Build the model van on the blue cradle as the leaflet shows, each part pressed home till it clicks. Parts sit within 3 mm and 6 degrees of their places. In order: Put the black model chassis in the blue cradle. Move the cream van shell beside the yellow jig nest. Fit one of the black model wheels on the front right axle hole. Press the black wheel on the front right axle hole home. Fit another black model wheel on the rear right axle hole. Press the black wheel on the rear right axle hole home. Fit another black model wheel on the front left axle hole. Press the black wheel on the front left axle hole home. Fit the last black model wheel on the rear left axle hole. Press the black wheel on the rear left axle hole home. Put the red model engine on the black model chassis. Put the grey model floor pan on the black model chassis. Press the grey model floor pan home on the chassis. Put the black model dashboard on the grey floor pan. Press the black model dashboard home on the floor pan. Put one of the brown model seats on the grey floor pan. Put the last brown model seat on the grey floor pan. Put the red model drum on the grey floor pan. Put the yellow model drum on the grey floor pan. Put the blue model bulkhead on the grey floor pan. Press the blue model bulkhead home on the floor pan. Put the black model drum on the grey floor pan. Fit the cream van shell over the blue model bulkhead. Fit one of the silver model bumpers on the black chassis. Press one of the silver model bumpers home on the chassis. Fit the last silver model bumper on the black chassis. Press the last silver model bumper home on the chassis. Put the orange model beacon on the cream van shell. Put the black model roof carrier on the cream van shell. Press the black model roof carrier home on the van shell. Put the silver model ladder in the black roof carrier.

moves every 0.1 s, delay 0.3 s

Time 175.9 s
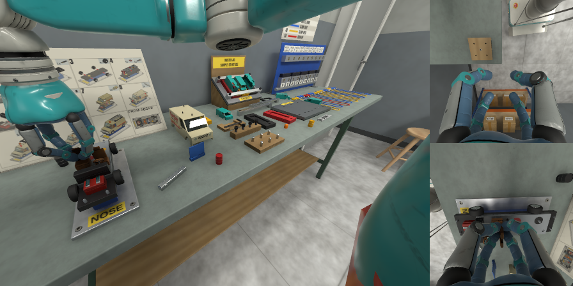C532 R436542303497600503521498598005t500491621i509500622m500509622r490500622e507487322 L400505235500600500598500481044t500529623i529500623m500472623r471500623e382434167 E459532

Ri461502458m499461459r538503461
Rt499527478i461503458m499461459r538503461
R501499500t499527478i461503458m499461459r538503460
Rt499527478i461503458m499461459r538503460
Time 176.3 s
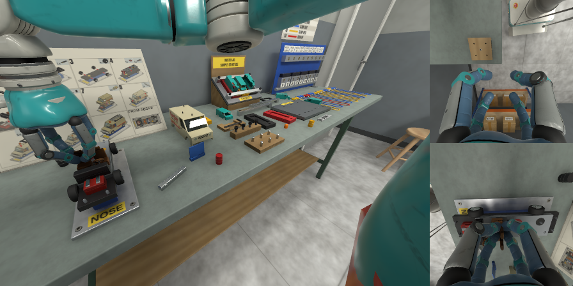C532 R436543303497600503521498598005t500491621i509500622m500509622r490500622e506488322 L400505235500600500598500481044t500529623i529500623m500472623r471500623e382434167 E459532

Rt499527478i461503458m499461459r538503460
Rt499527478i461503458m499462459r538503460
Rt499527478i461503458m499462459r538503460
Rt499527478i461503458m499461459r538503460
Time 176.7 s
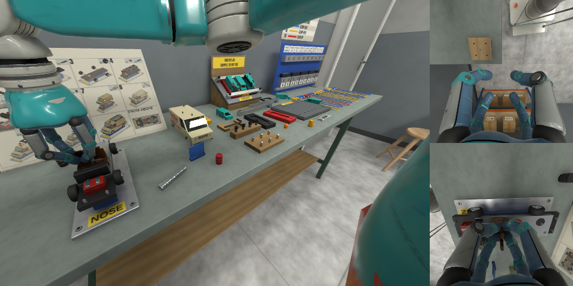C532 R436543303497600503521498598005t500491621i509500622m500509622r490500622e507488322 L400505235500600500598500481044t500529623i529500623m500472623r471500623e382434167 E459532

Rt499527478i461503458m499461459r538503460
Ri461503458m499462459r538503460
Ri461503458m499462459r538503460
Rt499526478i461503458m499461459r538503460
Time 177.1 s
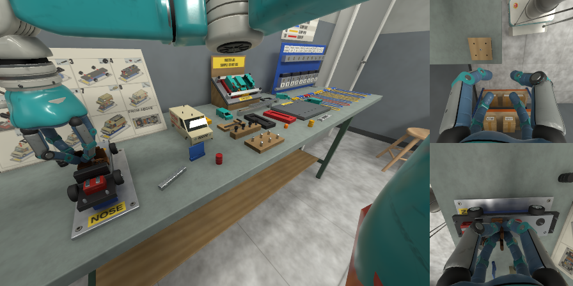C532 R436543303497600503521498598005t500491621i509500622m500509622r490500622e507488322 L400505235500600500598500481044t500529623i529500623m500472623r471500623e382434167 E459532

R501501500t499526478i461503458m499461459r538503460
R501503500t499526478i461503458m499461459r538503460
R501505499i461503458m499462460r538503461
R501507499t499526479i461503459m499462461r538503462
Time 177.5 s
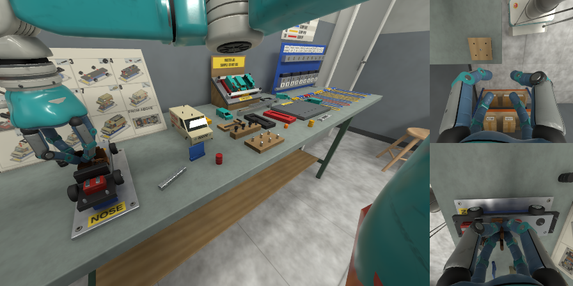C532 R436544303497600503521498598005t500491621i509500622m500509622r490500622e507488322 L400505235500600500598500481044t500529623i529500623m500472623r471500623e382434167 E459532

R501509499t499526479i461503459m499462461r537503462
R501511499t499526479i461503458m499462460r537503462
R501512500t500528476i461500459r538500461
hold
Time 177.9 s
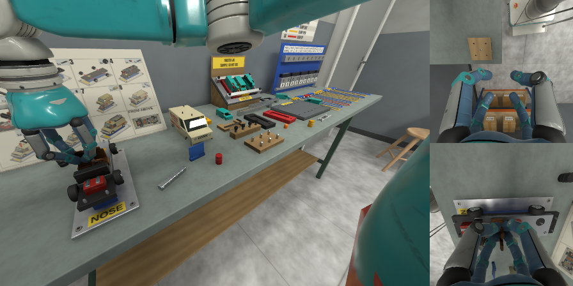C532 R435544303496600503521498598005t500492621i509500622m500509622r490500622e506488322 L400505235500600500598500481044t500529623i529500623m500472623r471500623e382434167 E459532

hold
R501505500t500522483i467500471m500468472r532500473
R501499500t500508496i487500493m500487493r513500493
R501498500t500499500i501500500m500501500r499500500
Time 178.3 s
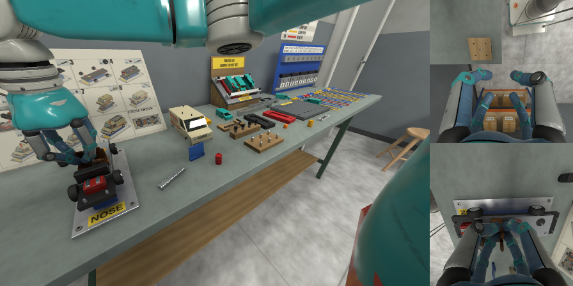C532 R435544304496600503521498598005t500492621i509500622m500510622r490500622e506488323 L400505235500600500598500481044t500529623i529500623m500472623r471500623e382434167 E459532

Rt500498500i502500500m500502500r498500500
Rt500498500i503500500m500503500r497500500
Rt500497499i503500499m500504499r496500499
Rt500495500i506500500m500506500r494500500
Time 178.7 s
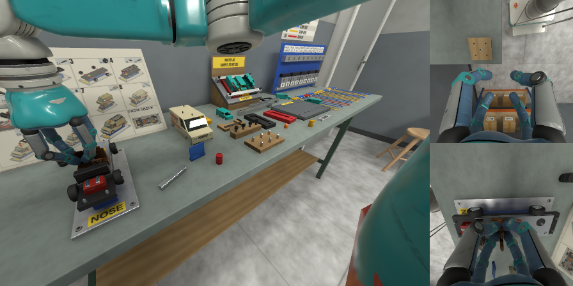C532 R436544303497600503521498598008t500489622i511500623m500511623r489500622e507488322 L401505235500600500598500481044t500529623i529500623m500472623r471500623e382434167 E459532

Rt500493501i507500501m500506501r494500501
Ri504500501m500504501r497500501
Rt500498501r499500501
R500498499
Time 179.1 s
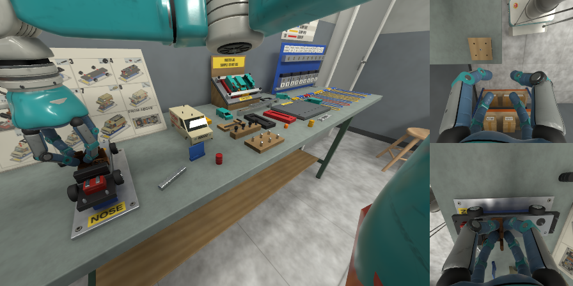C532 R436544303497600503521498598018t500485622i515500622m500516622r484500622e507488322 L400505235500600500598500481044t500529623i529500623m500472623r471500623e382434167 E459532

hold
hold
R501498499
hold
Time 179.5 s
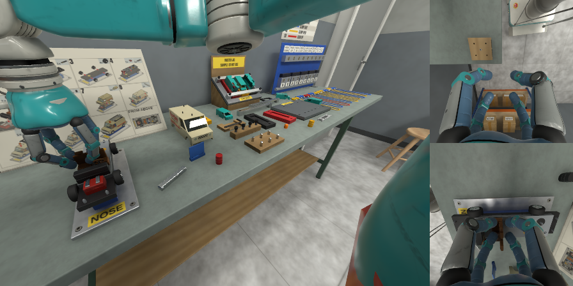C532 R436544303497600503521498598024t500481623i518500623m500518623r482500623e507488322 L400505235500600500598500481044t500529623i529500623m500472623r471500623e382434167 E459532

hold
R501485499t500491500i509500500m500509500r491500500
R504474500t500490500i510500500m500510500r490500500
R519476505e514487515
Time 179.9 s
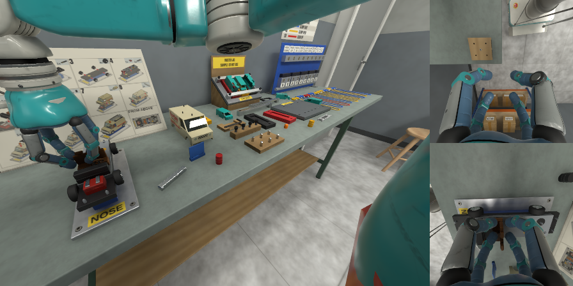C532 R436543303497600503521498598024t500481623i518500623m500518623r482500623e507488322 L400505235500600500598500481044t500529623i529500623m500472623r471500623e382434167 E459532

R538486511500498499500
R552496517500497499500
R559503519499496499500
R561507519499495499500
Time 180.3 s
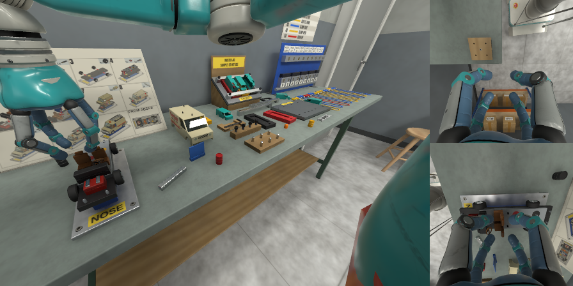C532 R441535305497600503520498598042t500472623i527500623m500527623r473500623e514484329 L400505235500600500598500481044t500529623i529500623m500472623r471500623e382434167 E459532

R561509519499495498500
R560510519499495498500
R558510518499495499500
R552510516499496499500e553495505
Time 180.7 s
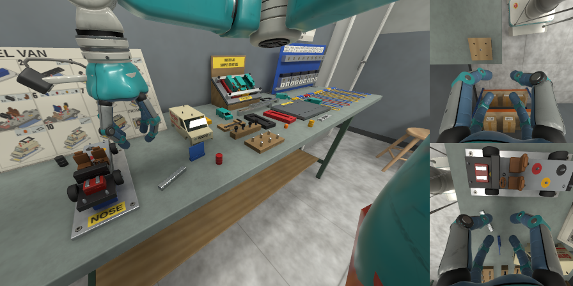C532 R467537313497600502514498599043t500472623i528500623m500528623r472500623e538486339 L400505235500600500598500481044t500529623i529500623m500472623r471500623e382434167 E459532

R546510514499497499500
R537511511499498499500
R530513509500498499500
R519515506
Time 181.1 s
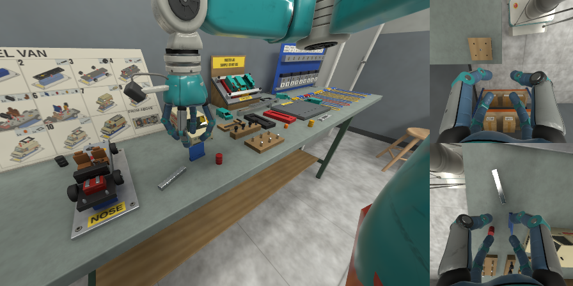C532 R493543321499600500507500600043t500472623i528500623m500528623r472500623e562485342 L400505235500600500598500481044t500529623i529500623m500472623r471500623e382434167 E459532

R510515503
R504509501
hold
hold
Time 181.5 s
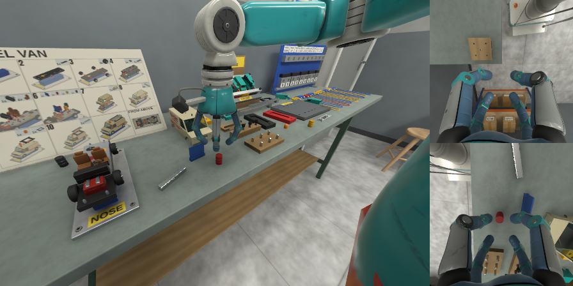C532 R502549323500600500505500600043t500472623i528500623m500528623r472500623e572486341 L400505235500600500598500481044t500529623i529500623m500472623r471500623e382434167 E459532

R500499499
R500500499t500504500i496500500m500496500r504500500
R501503499t500505500i495500500
R501507499t500505500i495500500m500496500r504500500
